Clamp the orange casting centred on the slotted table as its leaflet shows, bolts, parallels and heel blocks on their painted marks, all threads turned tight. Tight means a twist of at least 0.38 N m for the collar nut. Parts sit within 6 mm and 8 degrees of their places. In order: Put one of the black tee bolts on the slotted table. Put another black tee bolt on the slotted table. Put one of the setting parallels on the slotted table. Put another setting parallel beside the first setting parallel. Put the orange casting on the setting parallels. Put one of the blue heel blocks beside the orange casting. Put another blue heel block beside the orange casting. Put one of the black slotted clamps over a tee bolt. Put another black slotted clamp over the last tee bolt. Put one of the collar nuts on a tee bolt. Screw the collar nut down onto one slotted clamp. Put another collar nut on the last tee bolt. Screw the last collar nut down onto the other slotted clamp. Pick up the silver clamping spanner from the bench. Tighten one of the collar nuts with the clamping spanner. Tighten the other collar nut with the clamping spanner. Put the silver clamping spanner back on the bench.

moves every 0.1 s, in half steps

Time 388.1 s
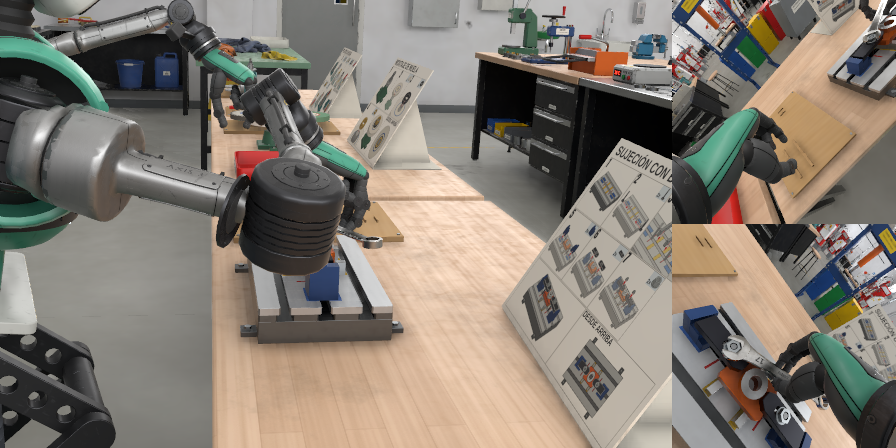C516 R504582537508600494588496547012t516533624i523560625m507560625r490543556l478542551e491554445 L455562636500600500401500514016t515475624i515431625m506457574r490460566l479461560e351536624

R472498485498542500500
R470498488498540500500e504492536
R470498490498540500500e507474537
R469498492498540500500e509460537
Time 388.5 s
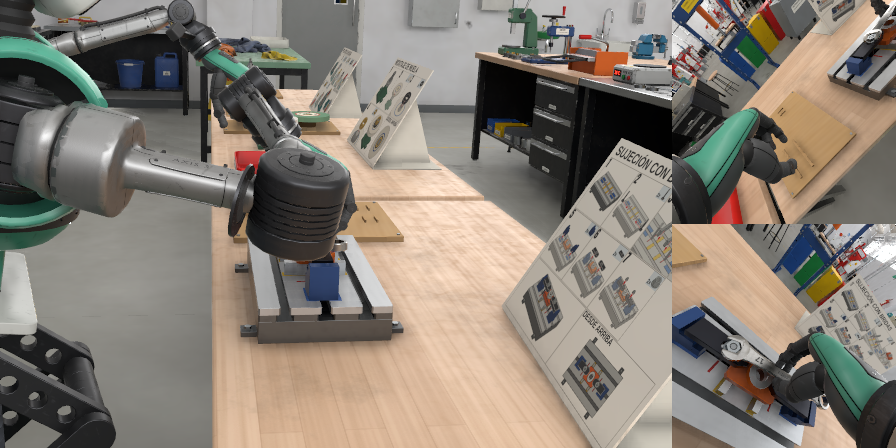C516 R498582535506600492598496520012t516533624i523560625m507560625r490543556l478542551e492553452 L455562636500600500401500514016t515475624i515431625m506457574r490460566l479461560e351536624

R469498494498540500500t502522492e507454541
R467498496498540500500e505440542
R468498498498542500500e501424544
R468496500500542500500e497416545
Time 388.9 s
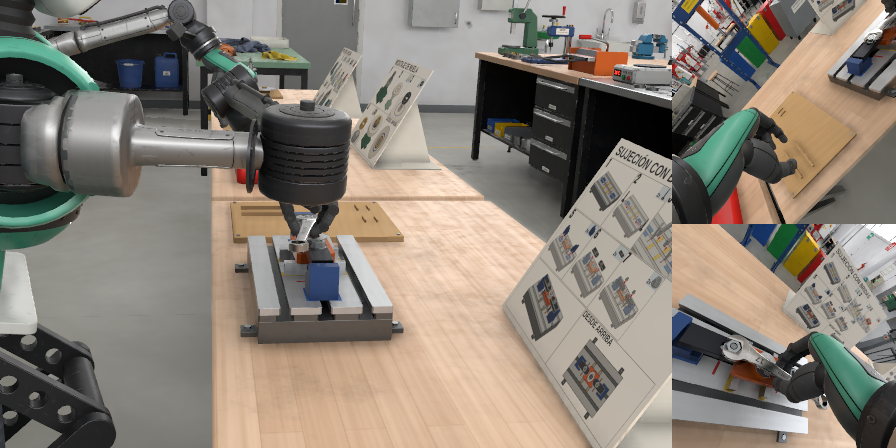C516 R493582534503599491600496495012t516533624i523560625m507560625r490543556l478542551e493541460 L455562636500600500401500514016t515475624i515431625m506457574r490460566l479461560e351536624

R468496500500542500500e492422547
R468498504500542500500e486432550
R468496506498542500500e482442551
R467496508498540500500e480454551
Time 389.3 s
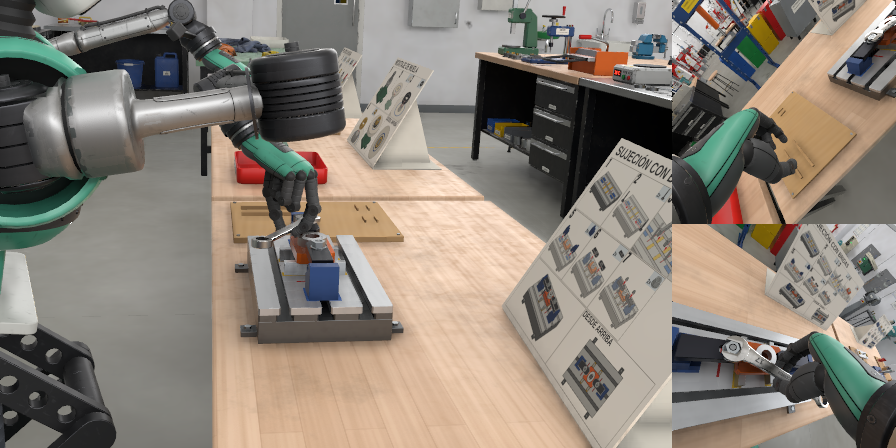C516 R486582535501599490593495463012t516533624i523560625m507560626r490543556l478542551e491527470 L455562636500600500401500514016t515475624i515431625m506457574r490460566l479461560e351536624

R467498510500540502500e478460549
R467498512500540502500e476462547
R469496514500540502500e473462546
R470498516500540500500e470462548
